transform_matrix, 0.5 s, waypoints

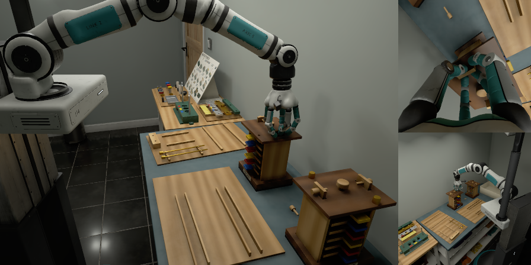R 769 119 230, 6 -9 -99, -27 96 -10, 17, tips 0 -4 143, 23 -7 147, 12 16 148, -14 20 147, -23 -8 146. Base. Camera 520 -747 647, -3 90 -44, 100 3 -1
matrix: -0.960 -0.274 0.061 0.769 -0.278 0.956 -0.090 0.119 -0.033 -0.104 -0.994 0.230; gripper: 0.017; thumb: 0.000 -0.004 0.143; index: 0.023 -0.007 0.147; middle: 0.012 0.016 0.148; ring: -0.014 0.020 0.147; little: -0.023 -0.008 0.146
base: 0.000 0.000 0.000

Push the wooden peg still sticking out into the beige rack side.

matrix: -0.960 -0.274 0.062 0.769 -0.279 0.956 -0.092 0.119 -0.034 -0.105 -0.994 0.229; gripper: 0.039; thumb: 0.000 0.028 0.116; index: 0.023 -0.008 0.147; middle: 0.021 0.021 0.146; ring: -0.016 0.015 0.145
